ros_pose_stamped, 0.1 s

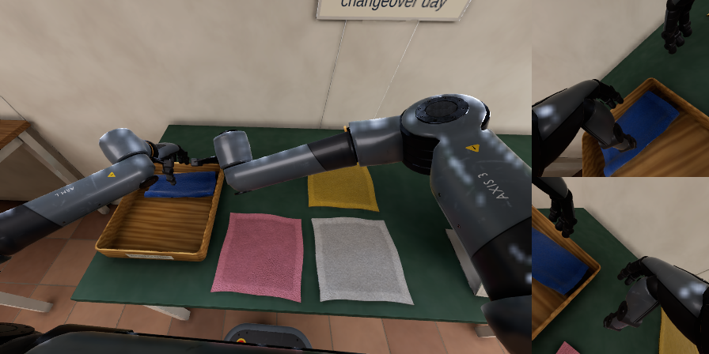R 565 135 130, 3 1 -100, 99 15 3, 76, tips 17 1 124, 28 93 125, 6 93 125, -17 94 121. L 557 320 121, 2 0 -100, -100 6 -2, 71, tips 17 -4 124, 28 -91 125, 6 -92 125, -17 -94 121. Base. Head 4 50. Camera 127 6 628, 64 5 -77, 7 -100 0
right_pose: {position: {x: 0.5651, y: 0.1354, z: 0.1296}, orientation: {x: 0.652, y: 0.758, z: 0.015, w: 0.007}}
right_gripper: {position: 0.0758}
right_thumb: {thumb_x: 0.0169, thumb_y: 0.0011, thumb_z: 0.1237}
right_index: {index_x: 0.0278, index_y: 0.0934, index_z: 0.1251}
right_middle: {middle_x: 0.0056, middle_y: 0.0934, middle_z: 0.1246}
right_ring: {ring_x: -0.0168, ring_y: 0.0940, ring_z: 0.1209}
left_pose: {position: {x: 0.5575, y: 0.3204, z: 0.1211}, orientation: {x: -0.685, y: 0.728, z: -0.007, w: 0.008}}
left_gripper: {position: 0.0710}
left_thumb: {thumb_x: 0.0169, thumb_y: -0.0040, thumb_z: 0.1242}
left_index: {index_x: 0.0276, index_y: -0.0907, index_z: 0.1251}
left_middle: {middle_x: 0.0056, middle_y: -0.0922, middle_z: 0.1247}
left_ring: {ring_x: -0.0168, ring_y: -0.0940, ring_z: 0.1213}
base: {forward: 0.0000, left: 0.0000, turn_left: 0.000}
head: {pan: 0.072, tilt: 0.873}

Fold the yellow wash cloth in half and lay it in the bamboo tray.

right_pose: {position: {x: 0.5740, y: 0.0970, z: 0.1314}, orientation: {x: 0.654, y: 0.756, z: 0.012, w: 0.005}}
right_gripper: {position: 0.0754}
right_thumb: {thumb_x: 0.0168, thumb_y: 0.0005, thumb_z: 0.1236}
right_index: {index_x: 0.0279, index_y: 0.0930, index_z: 0.1251}
right_middle: {middle_x: 0.0056, middle_y: 0.0930, middle_z: 0.1246}
right_ring: {ring_x: -0.0169, ring_y: 0.0938, ring_z: 0.1209}
left_pose: {position: {x: 0.5674, y: 0.2821, z: 0.1239}, orientation: {x: -0.680, y: 0.733, z: -0.008, w: 0.007}}
left_gripper: {position: 0.0716}
left_thumb: {thumb_x: 0.0169, thumb_y: -0.0020, thumb_z: 0.1242}
left_index: {index_x: 0.0276, index_y: -0.0917, index_z: 0.1251}
left_middle: {middle_x: 0.0056, middle_y: -0.0922, middle_z: 0.1236}
left_ring: {ring_x: -0.0169, ring_y: -0.0927, ring_z: 0.1213}
base: {forward: -0.0001, left: 0.0000, turn_left: 0.000}
head: {pan: 0.073, tilt: 0.873}
